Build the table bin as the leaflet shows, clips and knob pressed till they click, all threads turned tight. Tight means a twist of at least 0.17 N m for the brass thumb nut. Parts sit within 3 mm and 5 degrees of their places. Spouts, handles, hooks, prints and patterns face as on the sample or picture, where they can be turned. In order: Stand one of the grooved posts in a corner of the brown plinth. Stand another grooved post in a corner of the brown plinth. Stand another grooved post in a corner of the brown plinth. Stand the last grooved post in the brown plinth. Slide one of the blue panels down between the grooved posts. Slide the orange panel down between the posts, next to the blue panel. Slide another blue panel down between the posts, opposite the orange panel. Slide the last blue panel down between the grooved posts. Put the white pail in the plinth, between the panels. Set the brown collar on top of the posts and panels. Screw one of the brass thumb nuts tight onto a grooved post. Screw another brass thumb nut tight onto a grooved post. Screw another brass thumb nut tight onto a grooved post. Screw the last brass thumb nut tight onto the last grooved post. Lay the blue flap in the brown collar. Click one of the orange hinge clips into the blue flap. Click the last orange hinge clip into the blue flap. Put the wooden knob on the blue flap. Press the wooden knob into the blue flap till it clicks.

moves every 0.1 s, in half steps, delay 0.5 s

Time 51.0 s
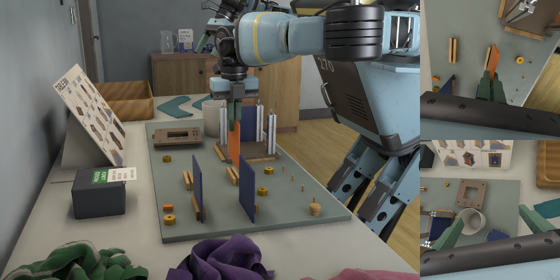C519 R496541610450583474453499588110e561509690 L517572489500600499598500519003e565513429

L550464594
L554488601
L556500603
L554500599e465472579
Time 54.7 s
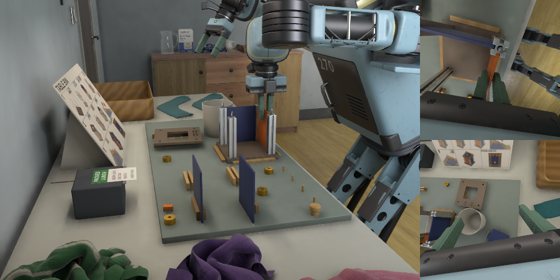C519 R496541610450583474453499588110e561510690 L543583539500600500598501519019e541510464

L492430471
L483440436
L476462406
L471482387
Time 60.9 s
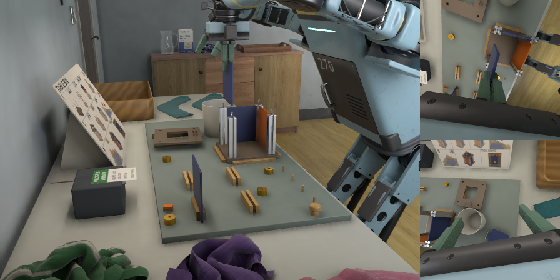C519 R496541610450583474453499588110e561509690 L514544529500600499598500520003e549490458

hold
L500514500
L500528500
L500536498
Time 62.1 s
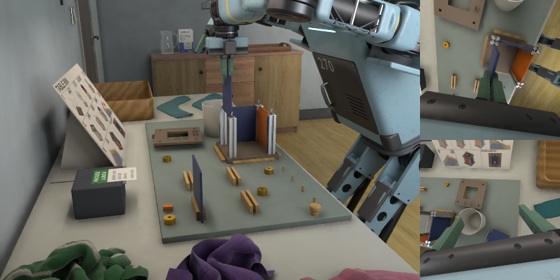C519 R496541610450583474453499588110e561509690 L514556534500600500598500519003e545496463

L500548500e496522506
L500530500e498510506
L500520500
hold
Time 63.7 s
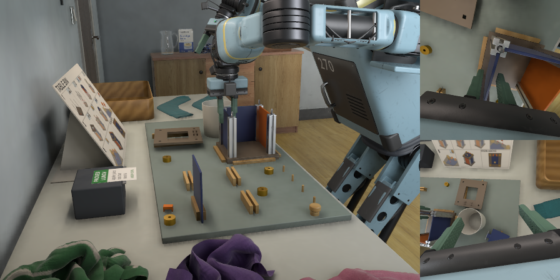C519 R496541610450583474453499588110e561509690 L515583534500600500598500519026e542510464

L472488377e543496421
L468500375
L468504375
L468504375
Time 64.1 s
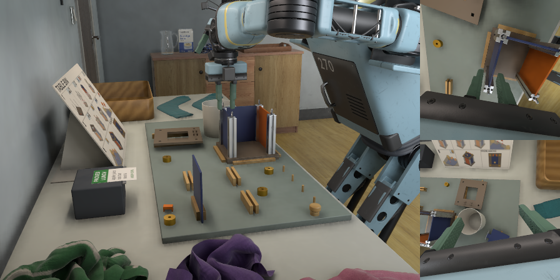C519 R496541610450583474453499588110e561509690 L513570528500600500598500519026e544504460

L468504373e542506449
L468504373
L468504375
L470508377
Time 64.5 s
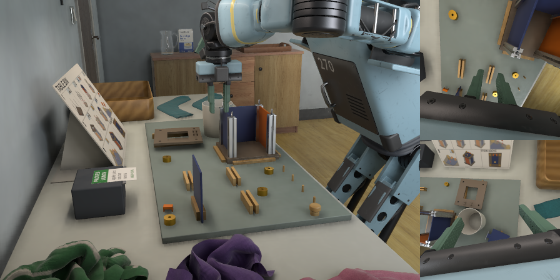C519 R496541610450583474453499588110e561510690 L507568502500600500598500519026e553503443

L471504383e520508480
L474504396e513504487
L480502422
L488500453
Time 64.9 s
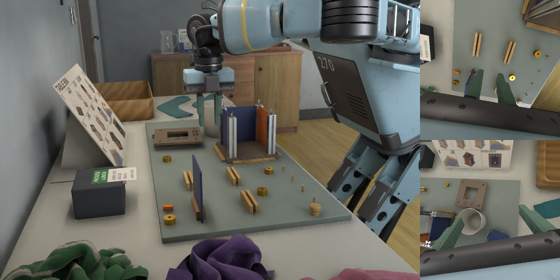C519 R496541610450583474453499588110e561509690 L501569474501600500598499519026e563505432

L496500480
hold
hold
hold
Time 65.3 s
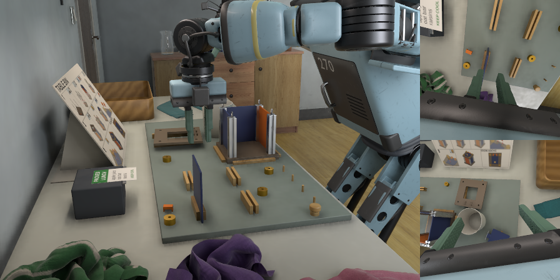C519 R496541610450583474453499588110e561509690 L495570450501600500598499519026e568508427

hold
L498514500
L498530500500502500500
L498546502
L500556502
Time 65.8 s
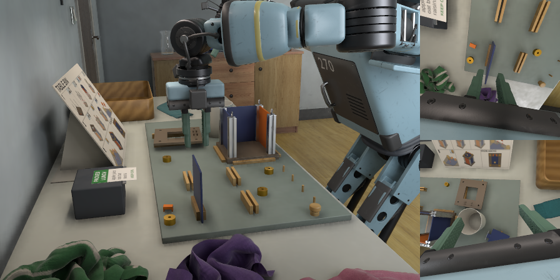C519 R496541610450583474453499588110e561509690 L495570446501600500598499519026e569508426

L500558500
L500552500e494516503
L500534500
L500518500
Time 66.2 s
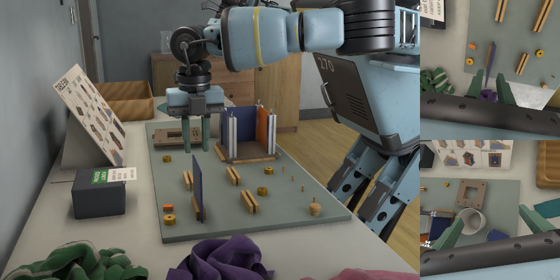C519 R496541610450583474453499588110e561509690 L494574446501600500598499518026e568510426

hold
hold
L500500500500500500474
hold
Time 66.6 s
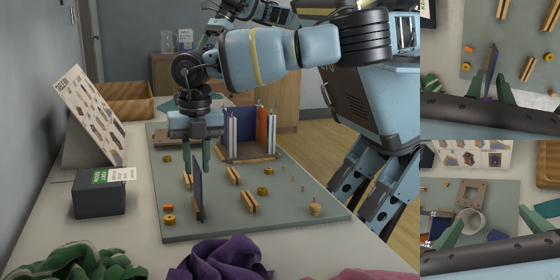C519 R496541610450583474453499588110e561509690 L494586446501600500598499518026e567515427

hold
hold
hold
hold
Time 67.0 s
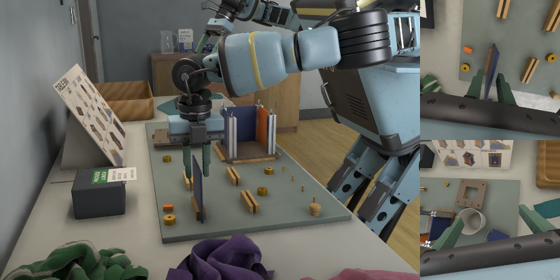C519 R496541610450583474453499588110e561509690 L494587446501600500598499518024e567515427

L500486500
L502470502500498500500
L507446515500492500500
L514432529500484500500
L531434559500466498500
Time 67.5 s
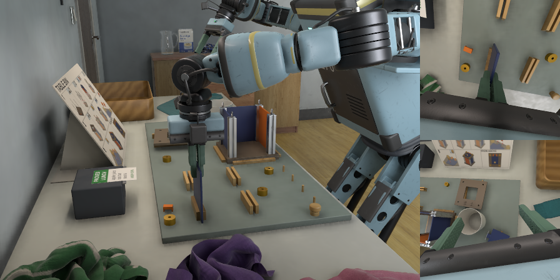C519 R496541610450583474453499588110e561509690 L494587446501600500598499518003e567515427

L543444584500450498500e508464499
L548452596500444498500e502464504
L550454598500442498500e497468508
L550456598500440498500e493468511
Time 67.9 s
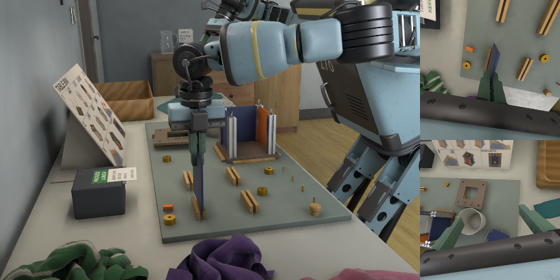C519 R496541610450583474453499588110e561509690 L495579448500600500598500522003e568513426

L550452598502440500500e488466519
L550454600500440500500e486462523
L550456600500440498500e479460532
L550454600500440498500e477458538
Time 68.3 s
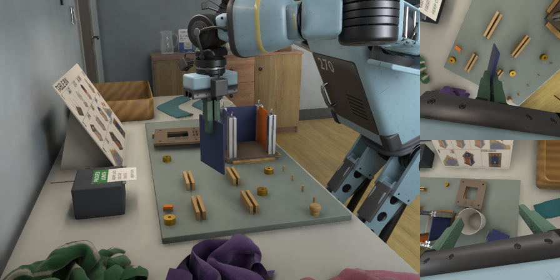C519 R496541610450583474453499588110e561510690 L504567466501600499583500556003e569506426

L550454598502440500500e476456544
L550456598502440500500e478450550
L548462596500442500500
L543474586500450500500
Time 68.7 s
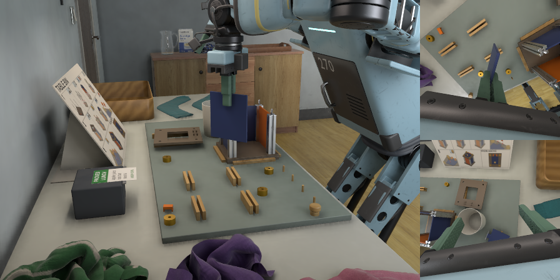C519 R496541610450583474453499588110e561509690 L514557487500600499550501586003e567498430

L536486571502458500500
L523502542502474498500
L510510519502488498500
L503510506
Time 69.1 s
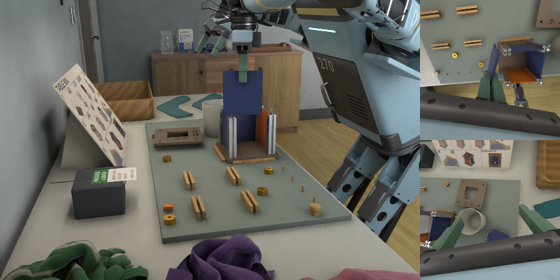C519 R496541610450583474453499588110e561509690 L525547509500600499508501600003e562488440

hold
L498500500500500502500
hold
hold
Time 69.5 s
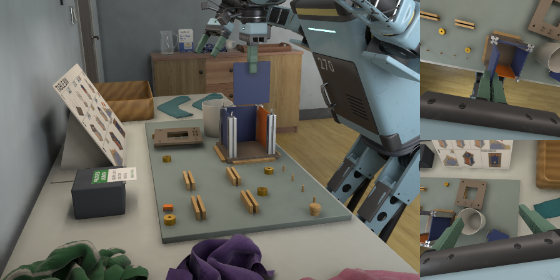C519 R496541610450583474453499588110e561509690 L531545522501600499483501598003e557482450

L500514500
L502528500500498500500
L502536498
L500534498e494510502
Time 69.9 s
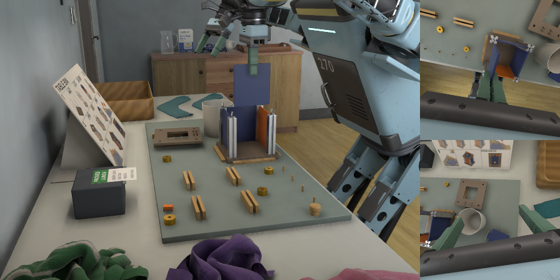C519 R496541610450583474453499588110e561509690 L531546522500600500481500598003e557482450

L500532500e494508503
L500534500e492514503
L500554500e488524503
L500576500
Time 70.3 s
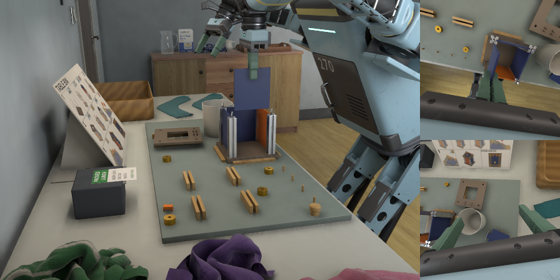C519 R496541610450583474453499588110e561510690 L531550522500600500481500598003e556483450

L500588500
L500590500
L500572500
L500548500e489520509
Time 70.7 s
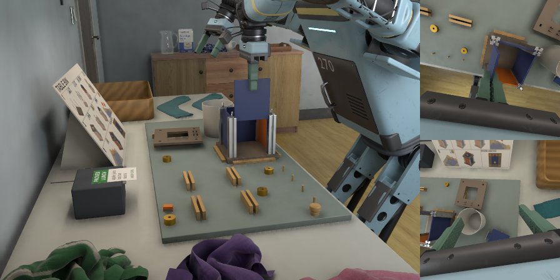C519 R496541610450583474453499588110e561509690 L531558522500600500481500598003e555486450

L500530500
L500520500
L500510500
hold
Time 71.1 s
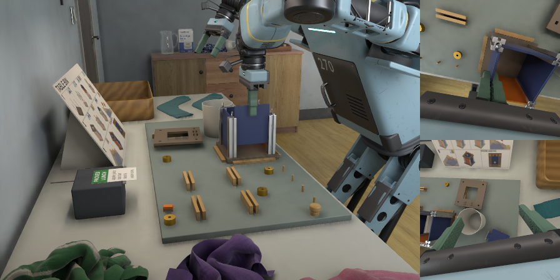C519 R496541610450583474453499588110e561510690 L532577522501600500481500598003e550496451

hold
L500502498498500500523
hold
hold
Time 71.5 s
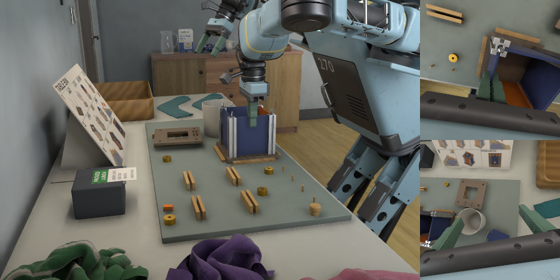C519 R496541610450583474453499588110e561510690 L532583522500600500481500598003e549499452

hold
hold
hold
R502506498500502498460 L500492502
R504516494499506490460 L500478500
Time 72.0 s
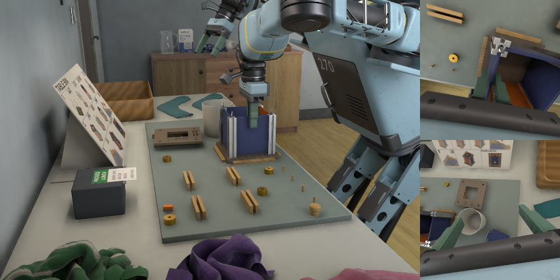C519 R496541610450583474453499588110e561510690 L532583522500600499481501598020e548499453

R511532487500514480460 L500452500
R518552477501526468460 L500422500
R525568470502534456460 L503414486e528454478
R529576468504538452460 L509428463e537464461
R529576468506540452472 L516454431e551480436
